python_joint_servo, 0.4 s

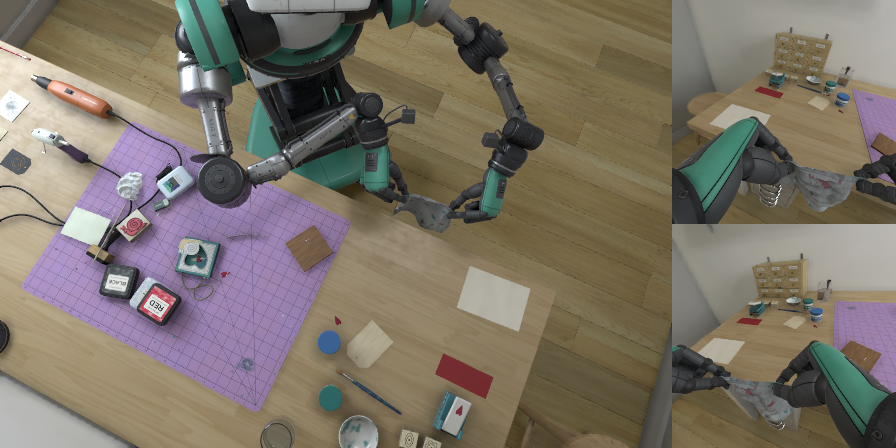R joints 97 18 -87 121 26 -107 152, 514 63 96, 49 46 -74, 69 -72 1, 0, tips 15 39 125, 17 53 126, 7 45 63, -10 43 56, -22 42 51. L joints 50 43 -18 103 78 -69 30, 593 151 86, -14 -66 -74, -98 19 1, 0, tips 15 -37 126, 17 -49 125, 6 -45 63, -10 -43 56, -22 -42 51. Torso joints 113. Camera 761 -202 1046, -25 10 -96, 39 92 0
right.servo_j([1.685, 0.319, -1.518, 2.114, 0.460, -1.862, 2.650])
right.gripper.move(0.000)
right.move_thumb(0.015, 0.039, 0.125)
right.move_index(0.017, 0.053, 0.126)
right.move_middle(0.007, 0.045, 0.063)
right.move_ring(-0.010, 0.043, 0.056)
right.move_little(-0.022, 0.042, 0.051)
left.servo_j([0.866, 0.756, -0.313, 1.800, 1.360, -1.202, 0.523])
left.gripper.move(0.000)
left.move_thumb(0.015, -0.037, 0.126)
left.move_index(0.017, -0.049, 0.125)
left.move_middle(0.006, -0.045, 0.063)
left.move_ring(-0.010, -0.043, 0.056)
left.move_little(-0.022, -0.042, 0.051)
torso.move(0.113)

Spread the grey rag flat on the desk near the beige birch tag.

right.move_thumb(0.017, 0.057, 0.119)
right.move_index(0.019, 0.037, 0.119)
right.move_ring(-0.010, 0.044, 0.055)
left.move_thumb(0.016, -0.055, 0.120)
left.move_index(0.020, -0.034, 0.119)
left.move_ring(-0.011, -0.042, 0.056)
left.move_little(-0.021, -0.041, 0.051)
